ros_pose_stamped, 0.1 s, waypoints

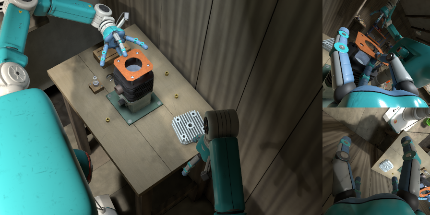R 453 -160 318, 0 0 -100, -1 100 0, 126, tips 0 -73 123, 72 0 123, 0 72 123, -72 0 123. L 420 322 232, 1 -99 10, -3 10 99, 0, tips 0 4 122, 76 0 121, 0 -4 122, -83 0 119. Base. Camera 94 -497 1399, 26 43 -86, 89 -45 4
right_pose: {position: {x: 0.4534, y: -0.1599, z: 0.3181}, orientation: {x: 0.003, y: -1.000, z: 0.000, w: 0.001}}
right_gripper: {position: 0.1261}
right_thumb: {thumb_x: 0.0000, thumb_y: -0.0726, thumb_z: 0.1232}
right_index: {index_x: 0.0724, index_y: 0.0000, index_z: 0.1233}
right_middle: {middle_x: 0.0000, middle_y: 0.0724, middle_z: 0.1233}
right_ring: {ring_x: -0.0724, ring_y: 0.0000, ring_z: 0.1233}
left_pose: {position: {x: 0.4196, y: 0.3221, z: 0.2322}, orientation: {x: 0.670, y: -0.005, z: 0.013, w: 0.742}}
left_gripper: {position: 0.0000}
left_thumb: {thumb_x: 0.0000, thumb_y: 0.0040, thumb_z: 0.1218}
left_index: {index_x: 0.0762, index_y: 0.0000, index_z: 0.1214}
left_middle: {middle_x: 0.0000, middle_y: -0.0044, middle_z: 0.1218}
left_ring: {ring_x: -0.0830, ring_y: 0.0000, ring_z: 0.1188}
base: {forward: 0.0000, left: 0.0000, turn_left: 0.000}

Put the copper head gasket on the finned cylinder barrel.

right_pose: {position: {x: 0.4540, y: -0.1600, z: 0.3176}, orientation: {x: 0.000, y: -1.000, z: 0.000, w: 0.000}}
right_middle: {middle_x: 0.0000, middle_y: 0.0723, middle_z: 0.1233}
left_pose: {position: {x: 0.4198, y: 0.3226, z: 0.2249}, orientation: {x: 0.670, y: -0.005, z: 0.013, w: 0.742}}
left_thumb: {thumb_x: 0.0000, thumb_y: -0.0228, thumb_z: 0.0976}
left_index: {index_x: 0.0763, index_y: 0.0000, index_z: 0.1213}
left_middle: {middle_x: 0.0000, middle_y: 0.0310, middle_z: 0.0830}
left_ring: {ring_x: -0.0829, ring_y: 0.0000, ring_z: 0.1189}
base: {forward: 0.0000, left: 0.0000, turn_left: 0.001}
